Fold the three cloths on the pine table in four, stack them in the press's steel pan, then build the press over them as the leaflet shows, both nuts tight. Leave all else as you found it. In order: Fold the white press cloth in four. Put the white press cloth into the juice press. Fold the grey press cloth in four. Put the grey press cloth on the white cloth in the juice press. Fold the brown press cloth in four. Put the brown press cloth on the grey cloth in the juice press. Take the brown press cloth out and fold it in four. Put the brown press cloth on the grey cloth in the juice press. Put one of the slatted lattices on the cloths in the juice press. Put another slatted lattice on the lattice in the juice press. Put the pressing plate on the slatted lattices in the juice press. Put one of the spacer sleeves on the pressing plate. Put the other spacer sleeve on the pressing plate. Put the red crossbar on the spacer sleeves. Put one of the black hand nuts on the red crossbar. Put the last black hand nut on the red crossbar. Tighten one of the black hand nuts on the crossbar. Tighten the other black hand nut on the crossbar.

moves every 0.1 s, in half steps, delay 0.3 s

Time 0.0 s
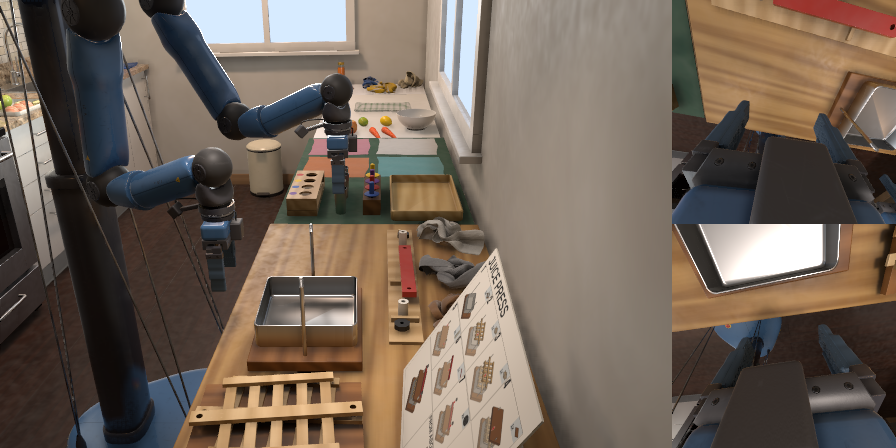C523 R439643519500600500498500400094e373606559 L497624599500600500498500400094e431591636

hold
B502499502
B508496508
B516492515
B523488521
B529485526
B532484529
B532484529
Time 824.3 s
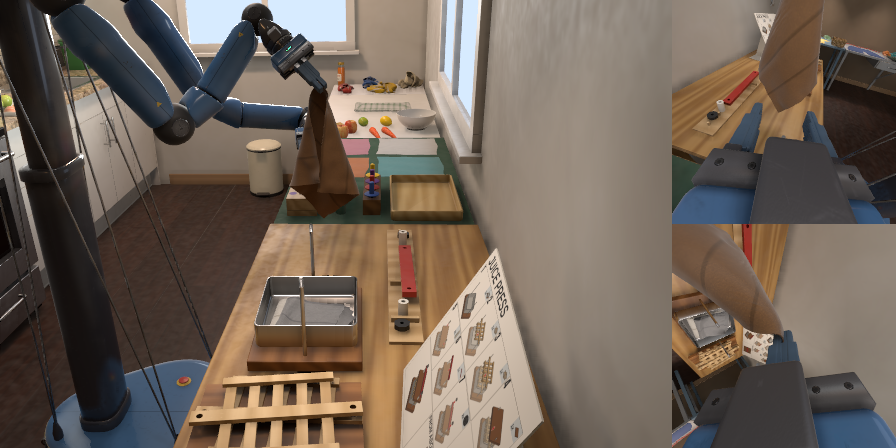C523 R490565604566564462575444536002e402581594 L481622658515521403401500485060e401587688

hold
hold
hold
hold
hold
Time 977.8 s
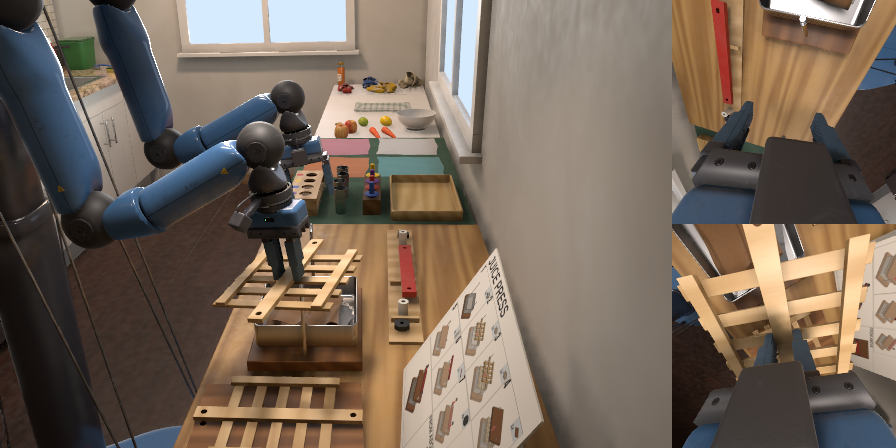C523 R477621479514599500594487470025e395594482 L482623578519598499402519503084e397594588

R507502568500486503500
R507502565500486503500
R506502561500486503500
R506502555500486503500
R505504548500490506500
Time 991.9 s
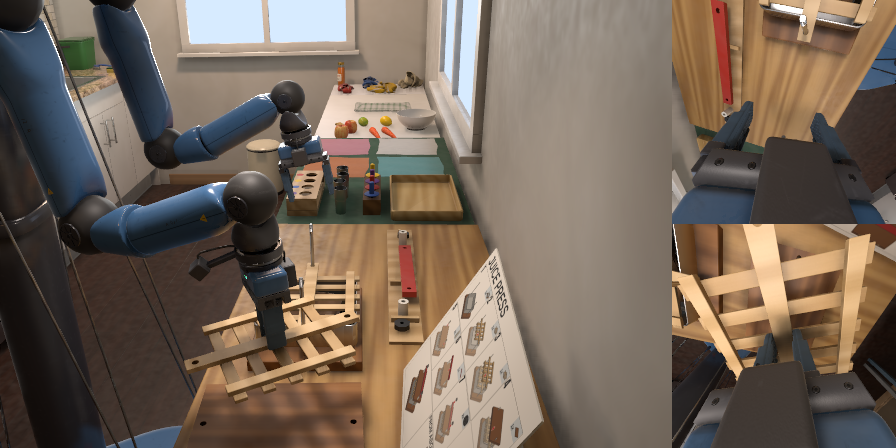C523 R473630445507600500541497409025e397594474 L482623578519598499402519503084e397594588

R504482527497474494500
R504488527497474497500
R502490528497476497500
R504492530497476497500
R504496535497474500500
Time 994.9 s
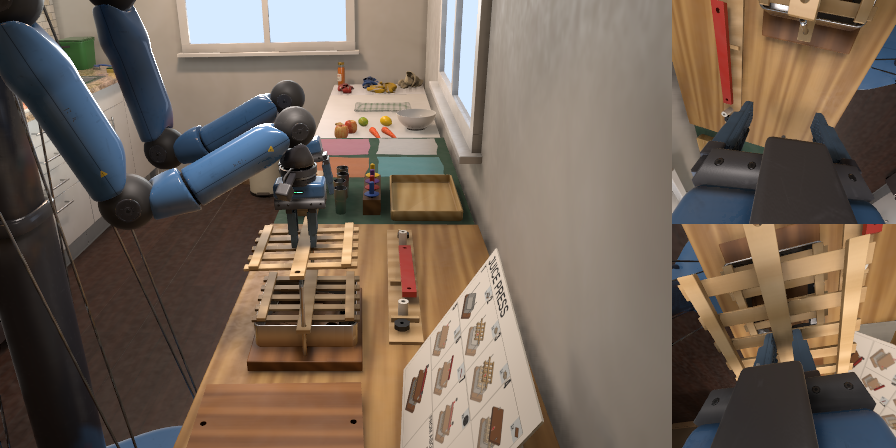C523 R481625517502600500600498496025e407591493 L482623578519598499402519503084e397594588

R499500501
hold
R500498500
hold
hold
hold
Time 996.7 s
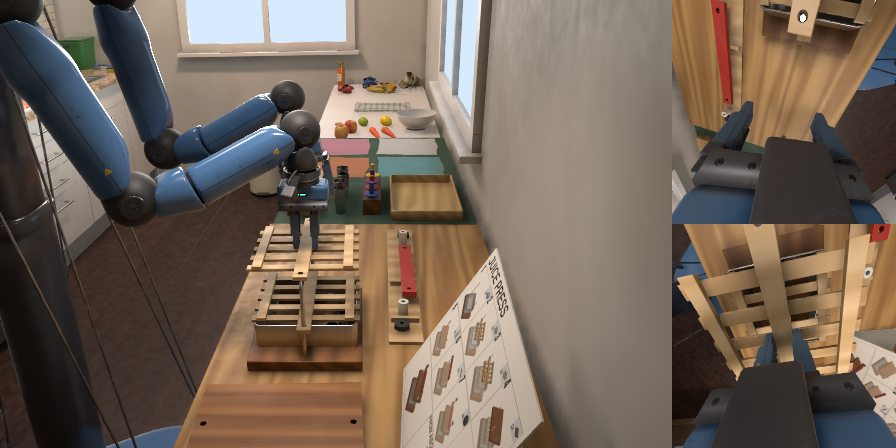C523 R481627519500600500600500497025e409590494 L482623578519598499402519503084e397594588

R497508500
R499508499
hold
R500500500
hold
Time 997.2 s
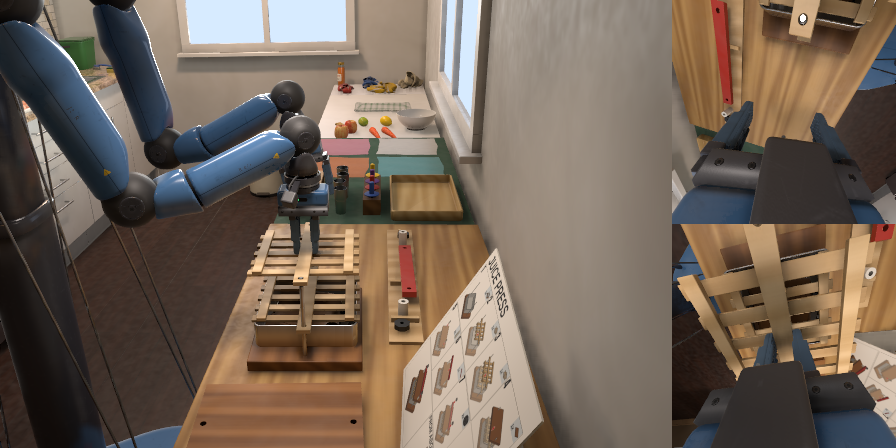C523 R481630520500600500600500497025e408590493 L482623578519598499402519503084e397594588

hold
R499506501
R499518501
R500526500
R499532499
R499536499
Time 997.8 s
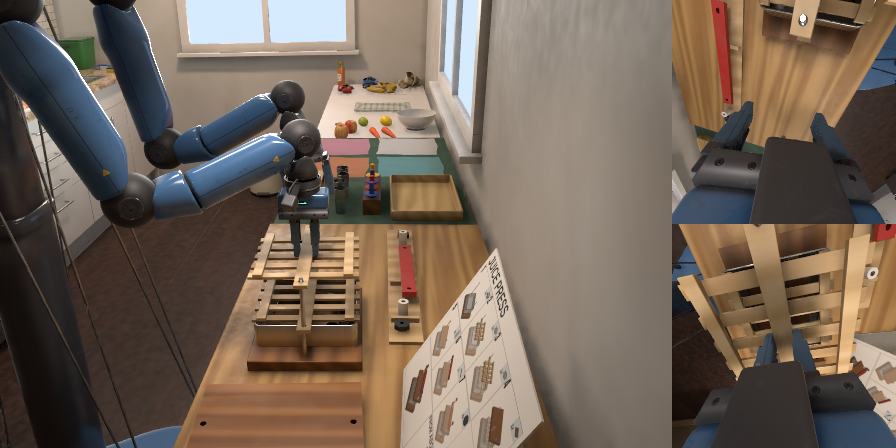C523 R481632520500600500600500497025e408590493 L482623578519598499402519503084e397594588

R500540500
R500540500
R500538500
R500532500
R500526500
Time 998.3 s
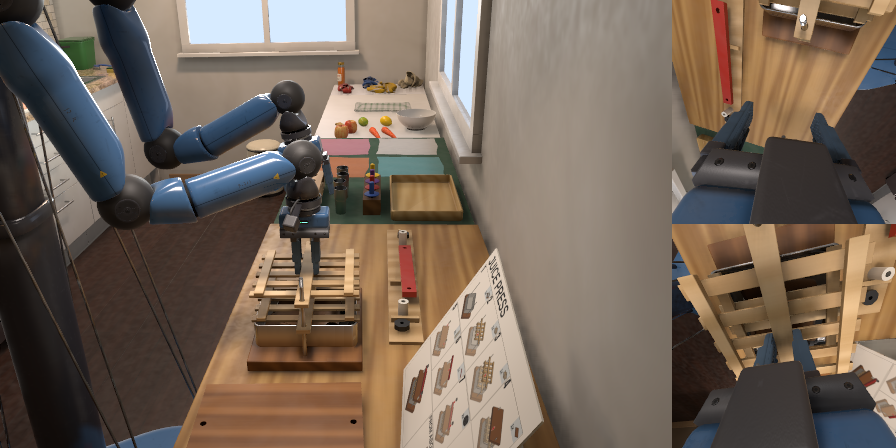C523 R481643519500600500600500497025e406591493 L482623578519598499402519503084e397594588

R499520501
R499512501
R499506499
R500504500
R500502500
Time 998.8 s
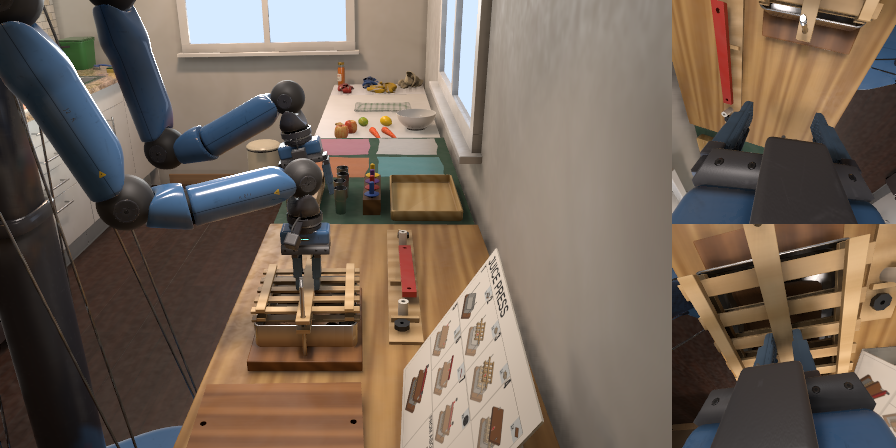C523 R481650520500600500600500497025e406591493 L482623578519598499402519503084e397594588

hold
hold
R500500500500500500515
hold
hold
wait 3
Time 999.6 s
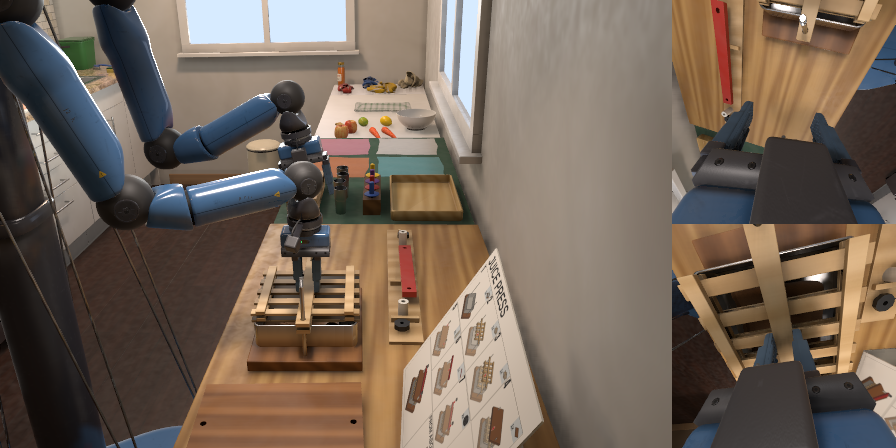C523 R481651520500600500600500497025e406591493 L482623578519598499402519503084e397594588

hold
hold
R499480499500504497500 L495496515501500496497
R499462499500506494500 L491492531503500494500
R497450500499508493497 L487488541503500494500
R496448501499512493500 L485488545503498494500
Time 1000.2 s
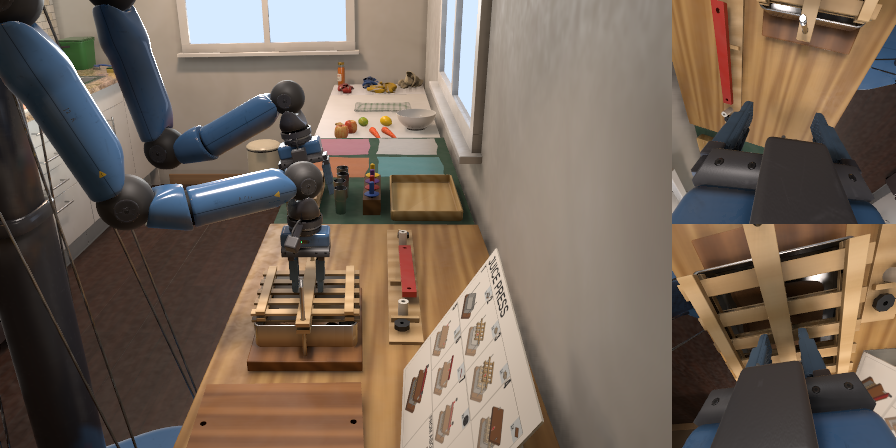C523 R481650519501600500600499496040e405591492 L482622579520598500402520503084e396595588

R494456500503520492500 L487490541504498496500
R496466499506528492500 L489492535504500496493
R496472496507534493500 L491494531504500496500
R494476494507534493500 L492492530
R494480494507532493500 L494492525503500497500
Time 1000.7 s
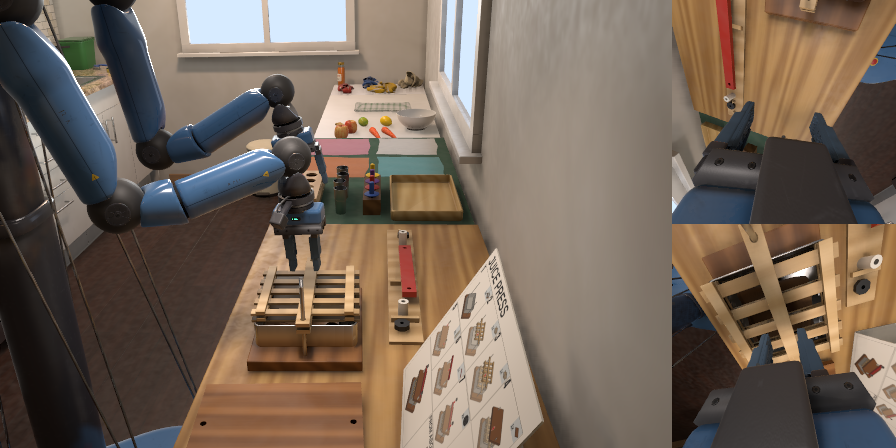C523 R480638519508600501598493483037e402592492 L478620590524597502403524503075e392595590

R494482494507534493500 L493494524501500496497
R494482494506534492500 L493496521501500496500
R493484493506534492500 L493494521503500497500
R493488493507532493500 L494494520504498496500
R494490491507532493500 L494494520503498497496
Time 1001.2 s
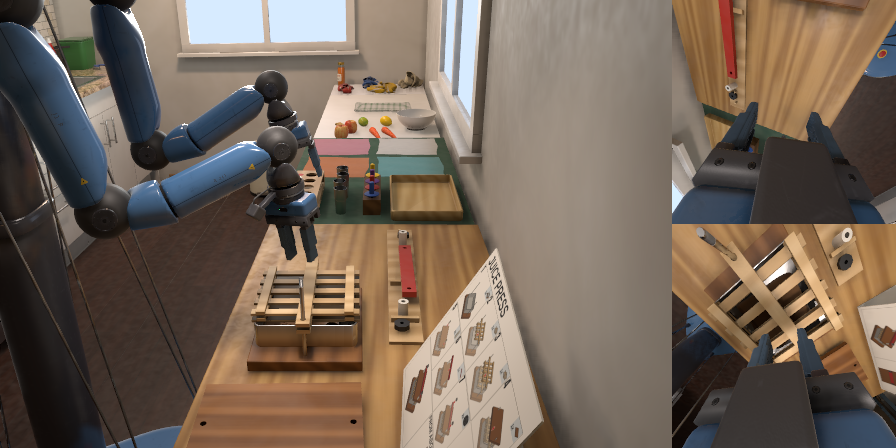C523 R479632518516599504586488451037e397594490 L476618597527596504404527503071e388596591

R494490491509532492500 L494494523503500497500
R496490493511532492497 L494494523501500496500
R494492491516530490500 L493494524501500496500
R494490491517528489500 L494494523503500497497
R496490490517528489500 L493494521503500497500
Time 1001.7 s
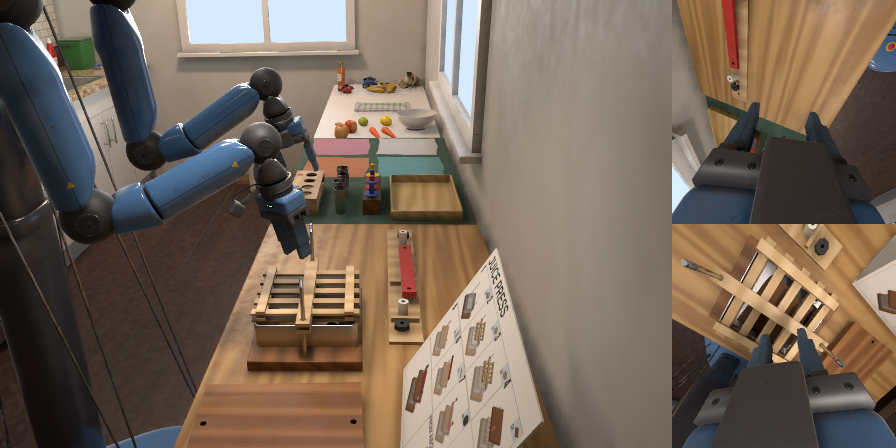C523 R477629515525597506563488424037e390595487 L474617604531595507405531503067e385596591

R497490491519528490500 L493494521503500497500
R496492490519528490500 L493496521503498497500
R496494487516528490500 L494496520501498496497
R497492489517528489500 L495494521
R497492489519528490500 L494494523503500497500
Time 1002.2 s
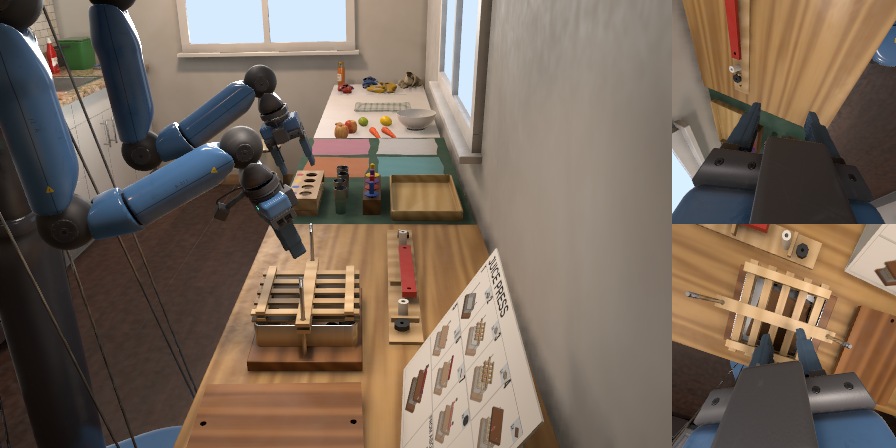C523 R476626513537592513539497408034e381596484 L472615610534594509406533504064e383596591

R496494487519528490500 L493494521503500497500
R495496489516526490500 L494494520
R497496494510516493500 L497496511501500499500
hold
R500500500
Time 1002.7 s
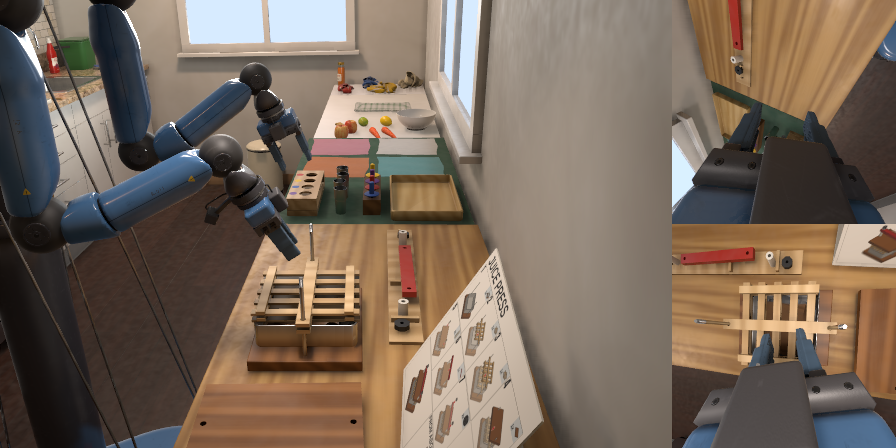C523 R475624510549586516516510402034e373596481 L471614615536593510407536504061e381596591

hold
hold
hold
R497498494507512496500 L497498508501500499497
R496496490517522492497 L494496517501500499495
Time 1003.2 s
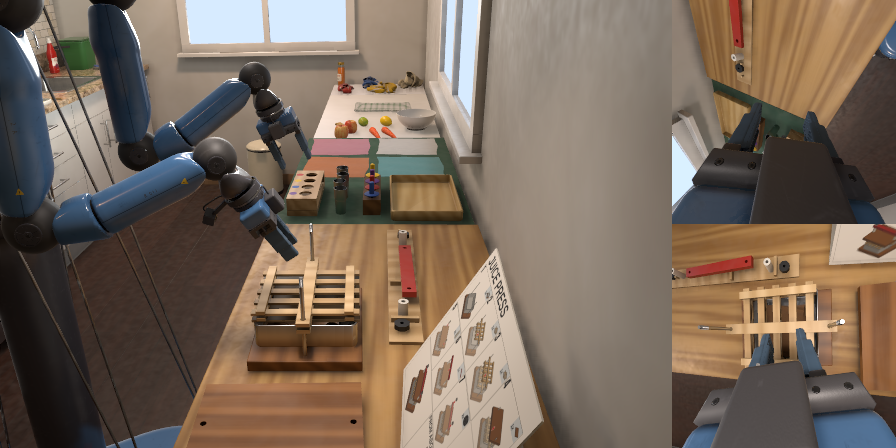C523 R475624509551584517512512401034e370596481 L471613616537592511407536504061e381596591

R493496490524524491500 L493494518500500497500
R492498491527520491500 L494494520501500496500
R493498493528518489500 L495496518
R493496493528518489500 L495494518503500497500
R490496493528518489500 L495494518
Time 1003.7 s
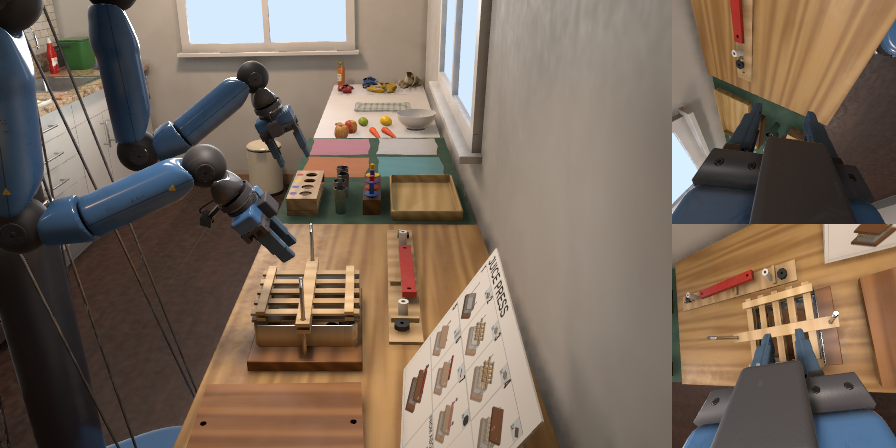C523 R474624508558579520498526403031e365595480 L470613619538592511408538504056e380596590

R490498493528518489500 L494496517501498499497
R492498491527520491500 L494496517503498497500
R492498491527520491500 L494496517
R492498491528518489500 L494496517501500499500
R490498493528518489500 L497494517501500496497
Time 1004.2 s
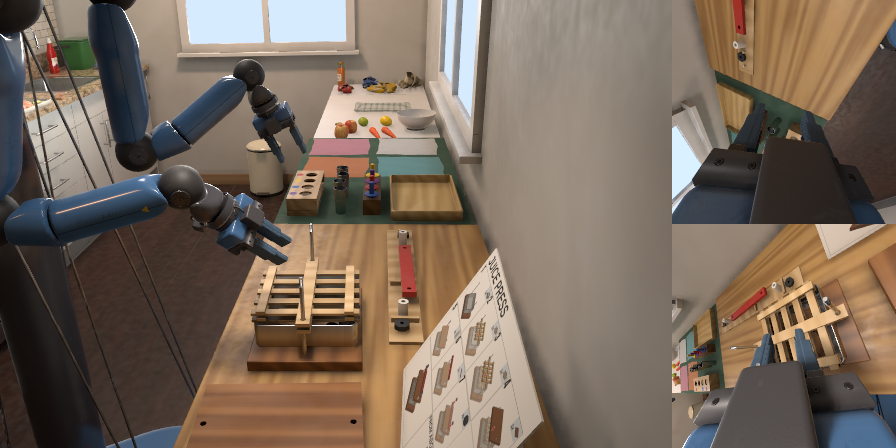C523 R472623505571565529484554417031e351592480 L468611625540590514409540505053e379596590

R490498493528518489500 L497496517
R490498493528516489500 L495496515501500499500
R492498494528512489500 L494496517501500499500
R492498494530508488500 L494494517503500497500
R492500494531506486500 L495496515
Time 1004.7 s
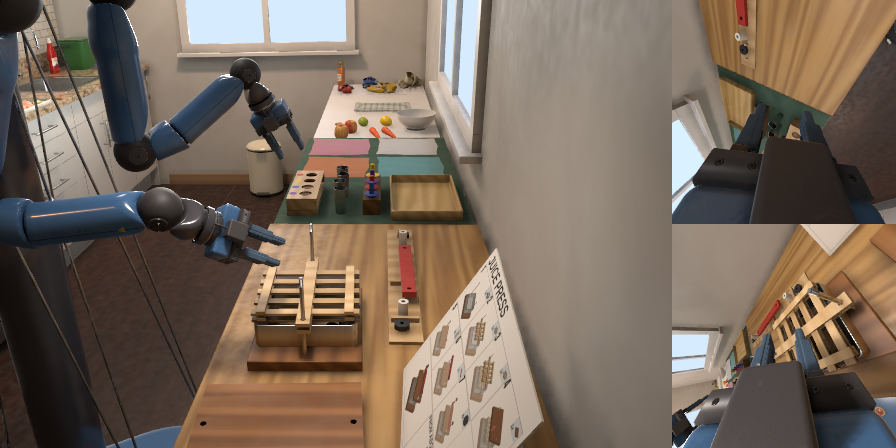C523 R469623503580550531478574437031e343589481 L467611629542589515409542505050e379596590

R492500494531506486497 L495496515501500499496
R493500496531504484500 L495496515500500497500
R493500496531504484500 L495496518501500496500
R492500494533504485500 L495496518
R492502494531504486500 L495496515501498499500
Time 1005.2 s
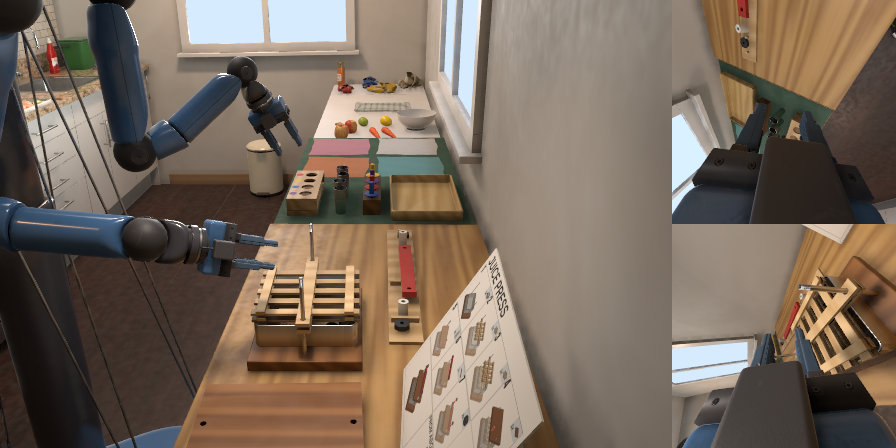C523 R467623502588528538486593466031e338587486 L465609634545588516411544506048e379596590

R493500496529504486500 L496496513501498499500
R493500496526504489500 L497496511501500499500
R494500494520504492500 L498498510501500499500
R497500497513502493500 L498498507
R499500499507500496500
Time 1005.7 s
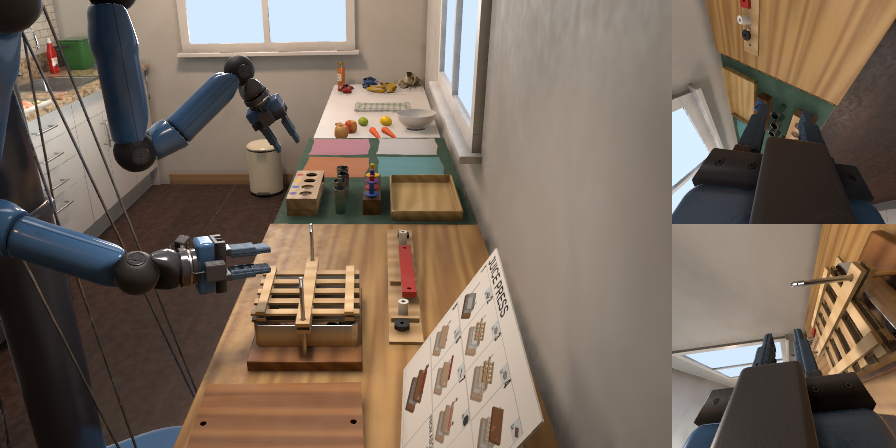C523 R465623500592506539497600493028e339587489 L464608638546587517411546506046e379596590

L499498501
hold
hold
L500500500 B500499499
B498497491
B495494477
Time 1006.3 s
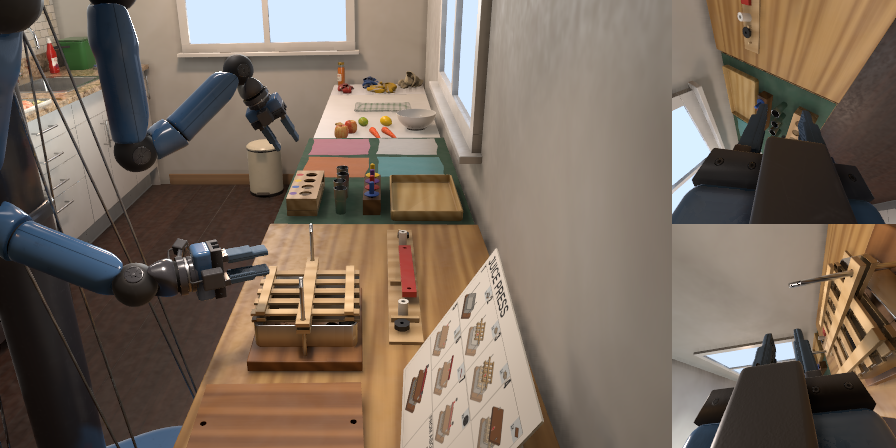C523 R464623499592500538500600500028e340587489 L464608639546587518411546506046e379596590

B491491461
B487487448
B485485438
B484484434
B484484434
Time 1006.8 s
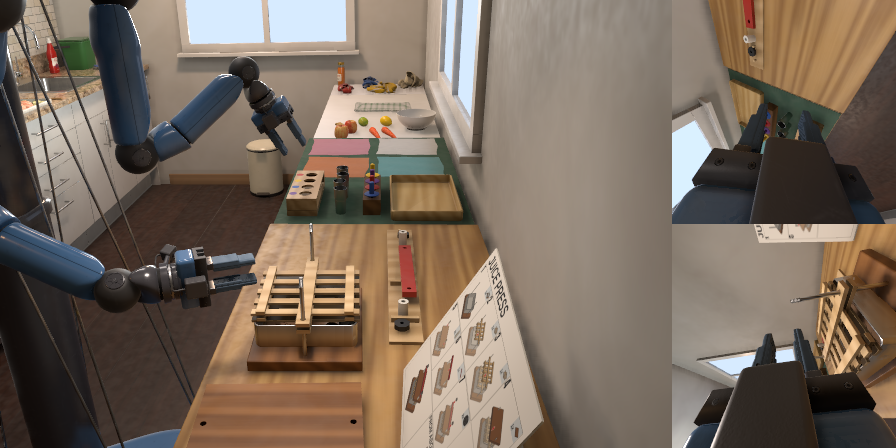C523 R456624484596501528500600500028e330587488 L471608623548587512413546516046e381596583

B485485438
B488488447
B491491460
B494494476
hold
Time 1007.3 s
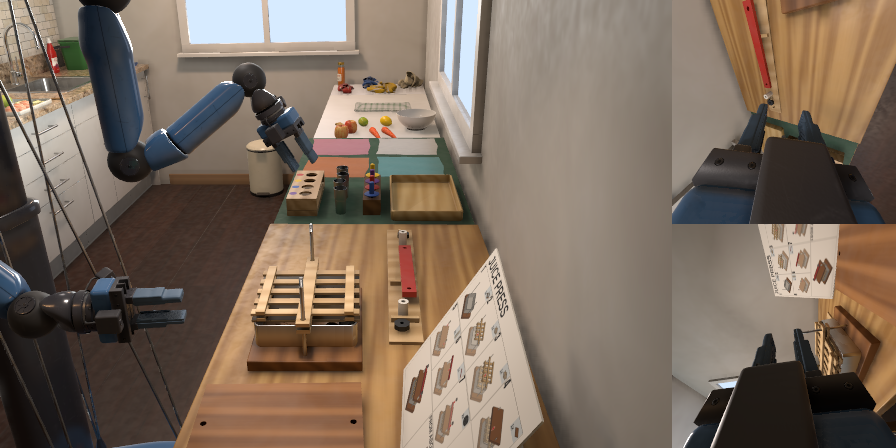C523 R431623455600500504500600500028e311587488 L479608586550587501419546536046e382596569

hold
hold
hold
hold
hold
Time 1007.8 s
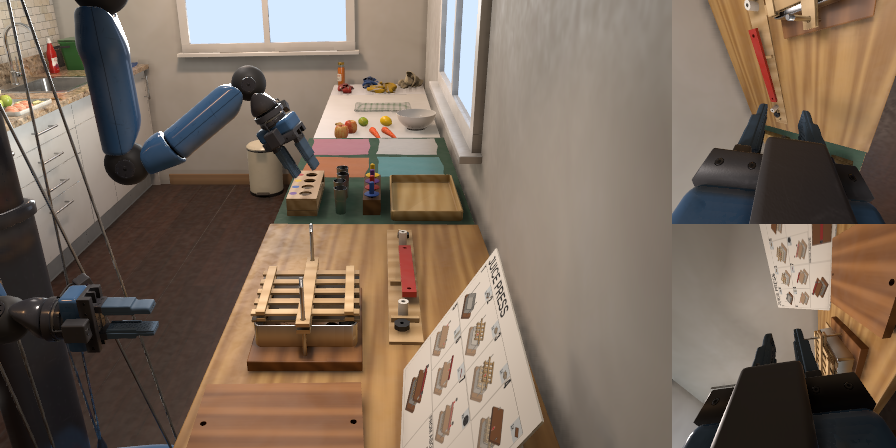C523 R426623451600500500500600500028e307587489 L480608579550587499421546540046e382596567

hold
hold
hold
hold
hold
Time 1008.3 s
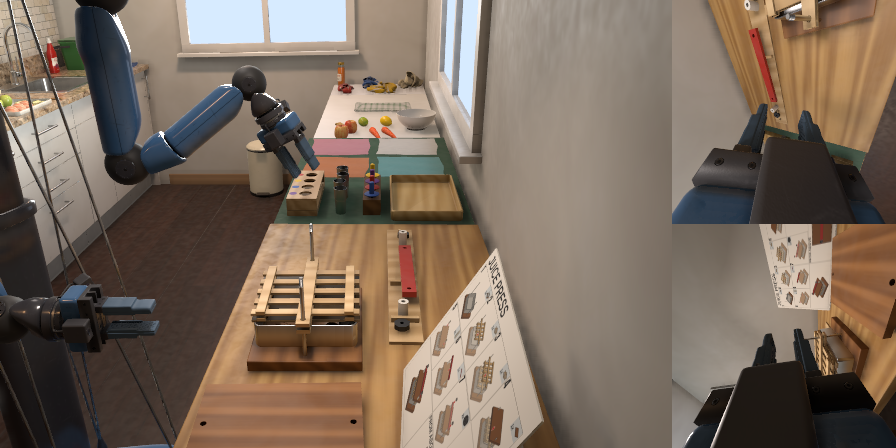C523 R426623450600500500500600500028e307587489 L479608579550587499421546540046e382596567

hold
R499502499 L499502499
R500512500e500512500 L500512500e500512500
R500524500e500526500 L500524500e500526500
R500534500e499536501 L500534500e500536500
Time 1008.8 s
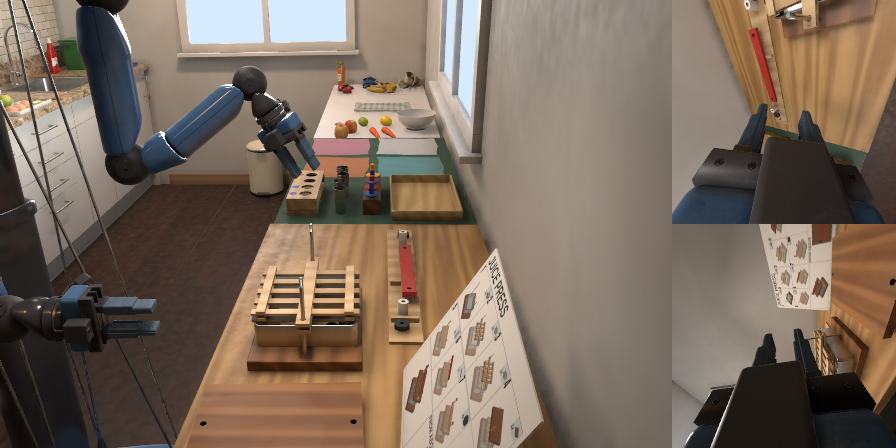C523 R426623451600500500500600500028e307587489 L480608580550587499421546539046e382596567

R500544500e501540499 L500544500e497540500
R500550500e503542497 L500550500e496540499
R500546500e503542497 L500546500e496540499
R500542500e500540500 L500540500e499540499
R500540500e500540500 L500538500e500540500
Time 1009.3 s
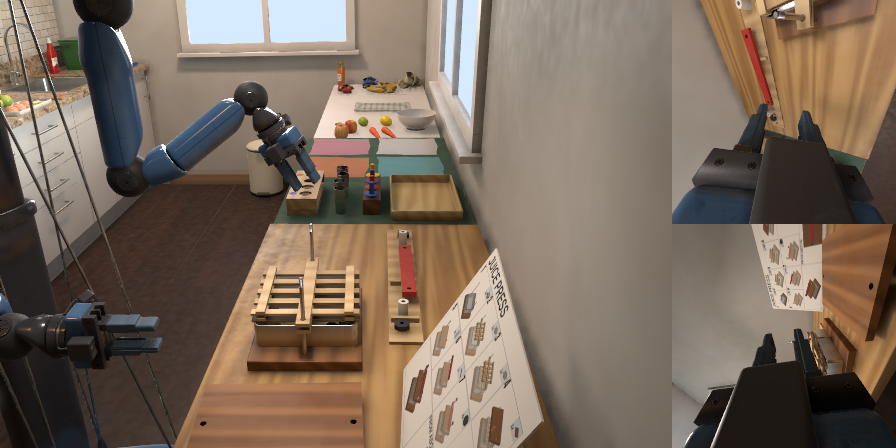C523 R426634451600500500500600500028e308597489 L480619579550587499420546539046e381605566

R500536500e499540501 L500536500e500540500
R500536500e499540501 L500538500e500540500
R500540500e500540500 L500540500e500540500
R500542500e500540500 L500540500e500540500
R500540500e500540500 L500540500e500540500
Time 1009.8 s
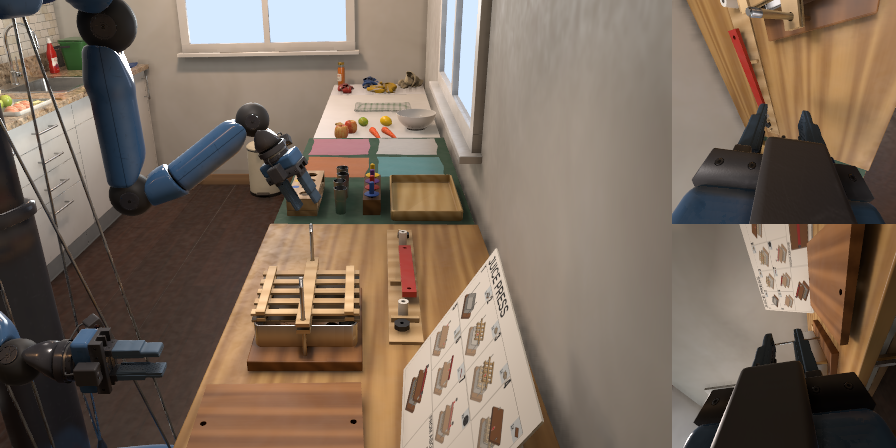C523 R426644450600500500500600500028e308606489 L480629579550587499421546539046e381614566

R500538500e499540501 L500538500e500540500
R500538500e500540500 L499538501e500540500
R499540501e500540500 L500538500e500540500
R499538501e500540500 L500538500e500540500
R500538500e500540500 L500538500e500540500
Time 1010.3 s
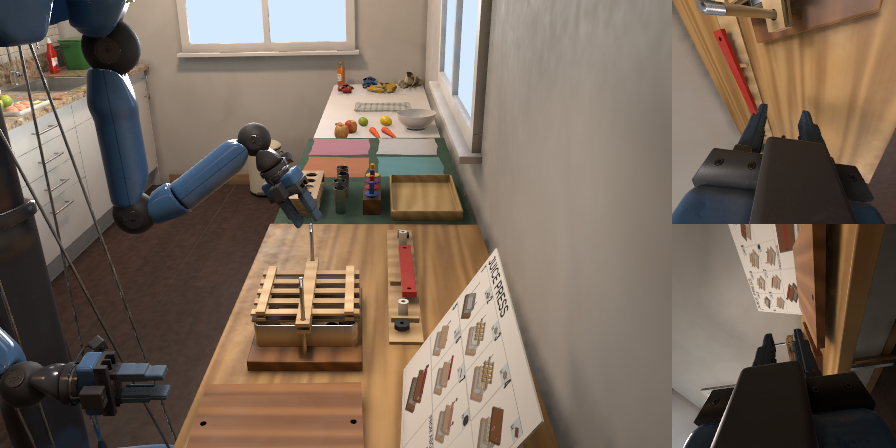C523 R426656450600500500500600500028e308617488 L480640579550587499421546539046e381626566

R500534500e499540501 L500534500e503540500
R500524500e494536503 L500524500e507538502
R500512500e497520503 L500512500e506522500
hold
hold
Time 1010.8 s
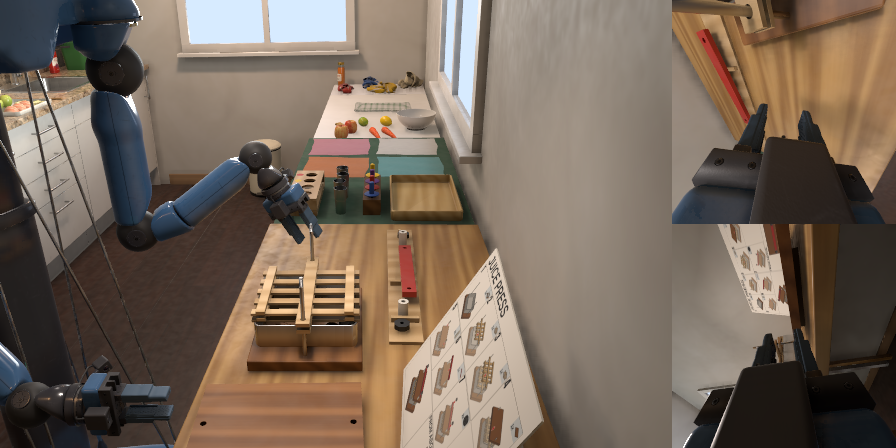C523 R426666451600500500500600500028e308628489 L480651579550587499421546539046e381637566

hold
hold
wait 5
R506504500
R511506500500500503497
R516508502
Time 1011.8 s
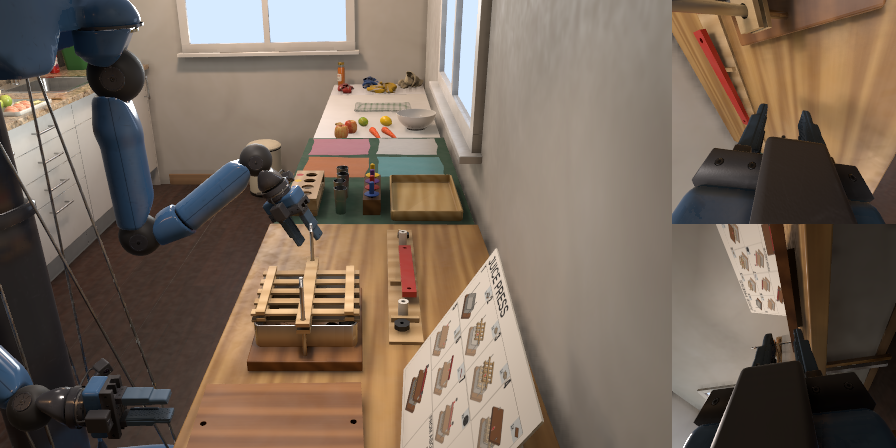C523 R426667451600500500500600500028e307631489 L480651580550587499421546539046e382640567

R518510502501502504500
R520508500
R520506500500500503500
R520506500
R518504499
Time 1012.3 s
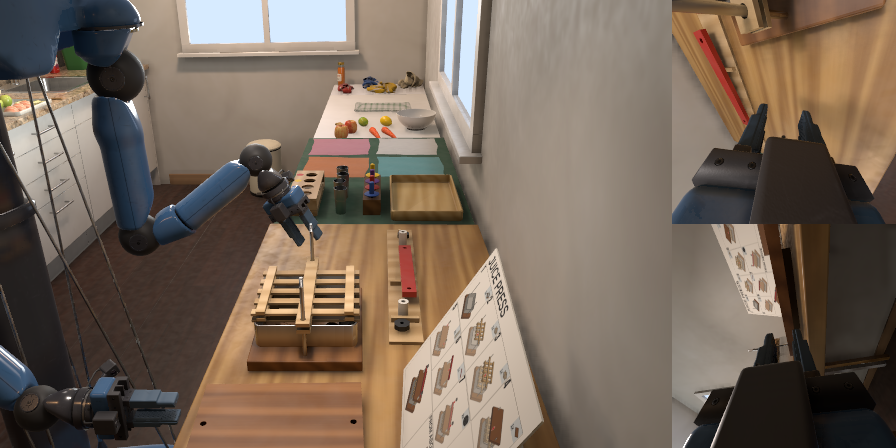C523 R430669451600503499497600500025e308632485 L480651580550587499421546539046e382640567

R516502499
R511502500
R508502500
R506500500
hold
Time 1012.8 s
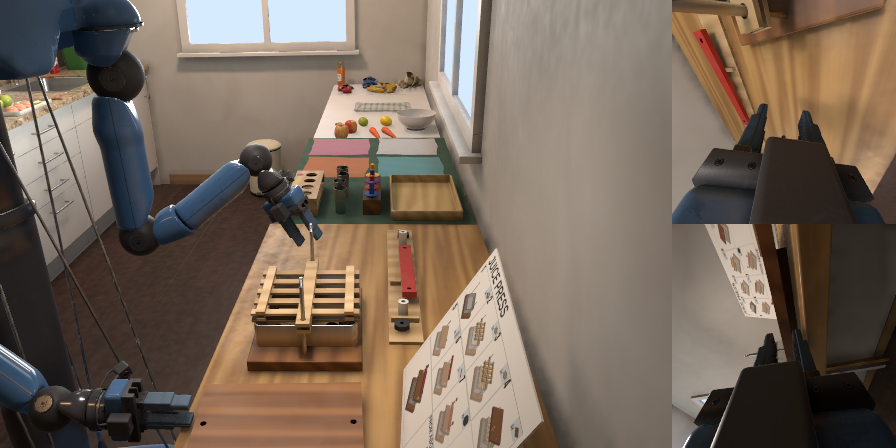C523 R435670451600504499496600500025e311634482 L480651579550587499421546539046e382640567

hold
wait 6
R501498499
R503498500
R506498500
R511498500
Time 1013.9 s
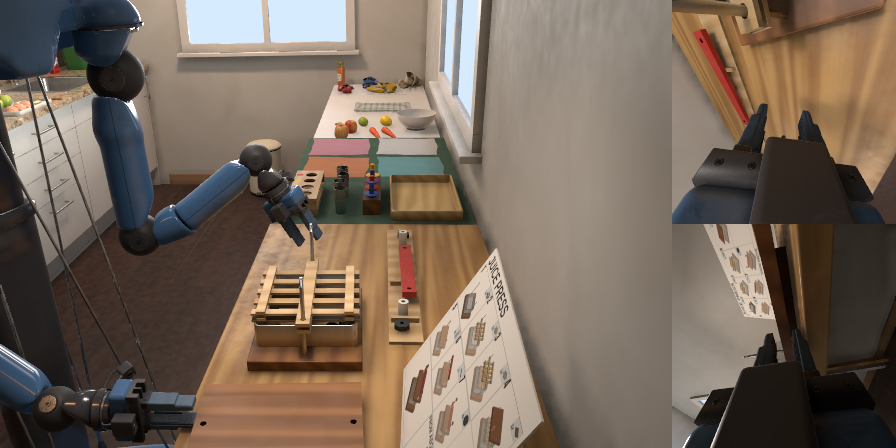C523 R436670451600504499496600500025e312634481 L480651580550587499421546539046e382640567

R514498500
R514500500
R513500499
R513500499
R514500500
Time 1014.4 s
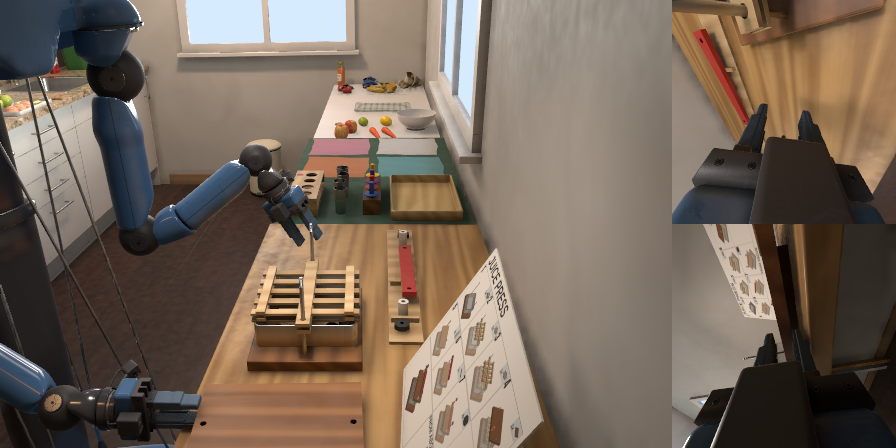C523 R439670451600504499496600500025e313635479 L480651579550587499421546539046e382640567

R514500500
R514500500
R514500500
R514500500
R514500500
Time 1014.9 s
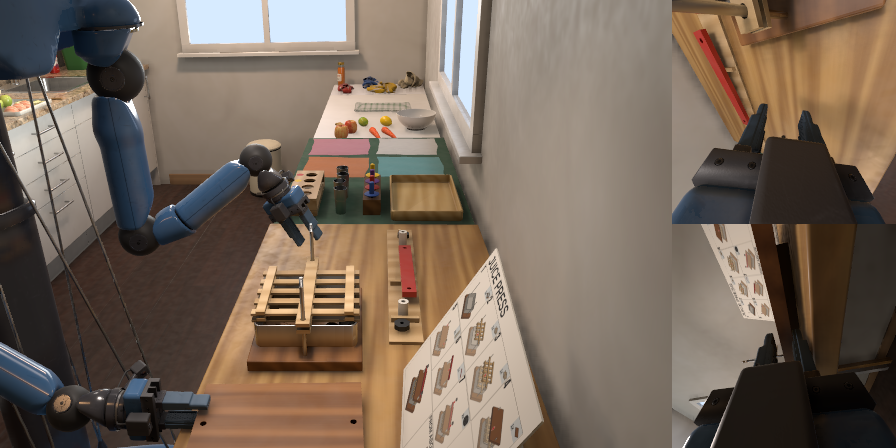C523 R443670451600504499496600500025e316636477 L480651580550587499421546539046e382640567

R514498500
R516498499
L500500500
hold
hold
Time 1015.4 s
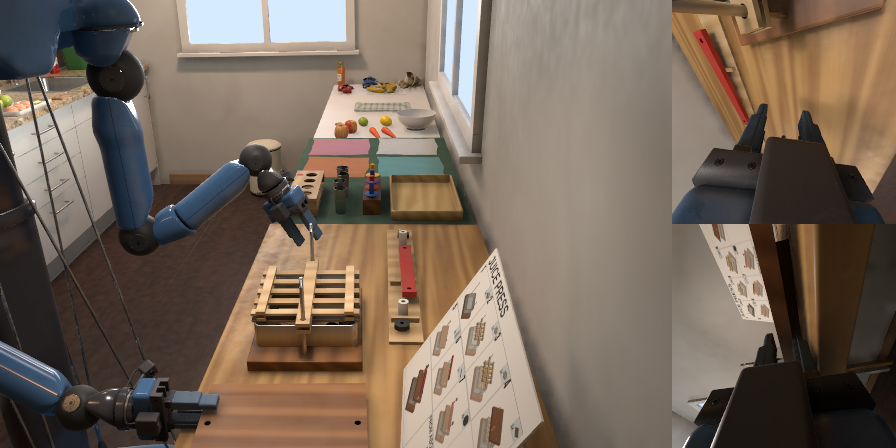C523 R447670451600504499496600500025e318637476 L480651579550587499421546539046e382640567

R500502500500500497475
R500504500500500494500
hold
hold
hold
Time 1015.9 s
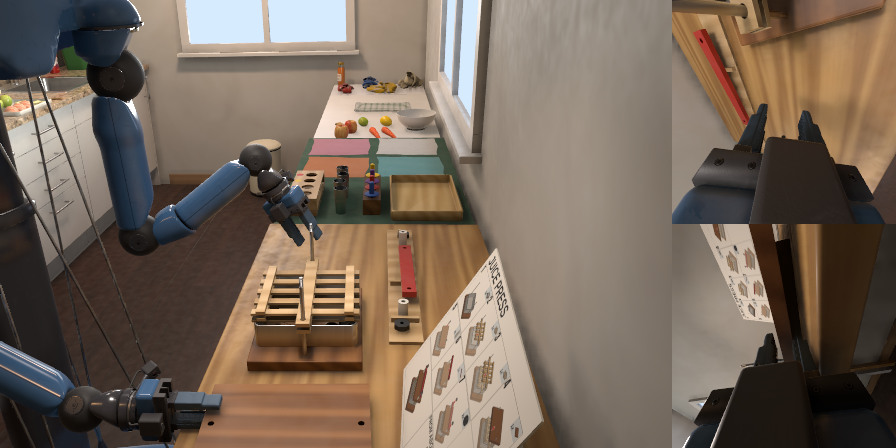C523 R448670451600501499499600500025e320637475 L480651580550587499421546539046e382640567

hold
hold
R500496500
R500494500
R500490500500500497500
R499488501
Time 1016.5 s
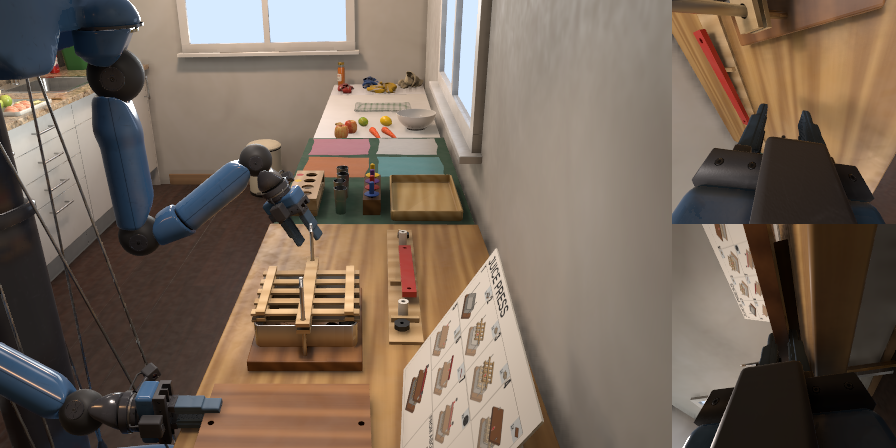C523 R447670451600501499499600500016e320637475 L480651580550587499421546539046e382640567

R497484500
R497482500
R499480499497500491500
R499478499
R499480499
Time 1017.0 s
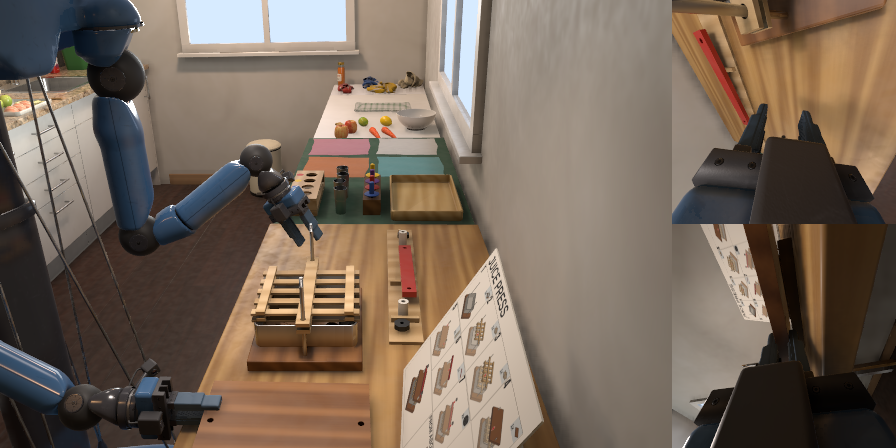C523 R447668451600503499497600501016e318637476 L480652579550587499421546539046e382640567

R499482499497500491500
R499484499499500490500
R499488499499498490500
R499490499
R499492499
